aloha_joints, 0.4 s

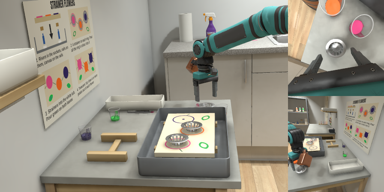R joints 54 3 107 0 70 2, 423 -490 62, 0 0 -100, 82 57 0, 91. Camera 543 1062 550, 10 -95 -29, -99 -8 -8
[0.936, 0.051, 1.867, 0.004, 1.221, 0.027, 0.83]

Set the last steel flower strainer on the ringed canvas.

[0.935, 0.066, 1.914, 0.004, 1.160, 0.019, 0.83]
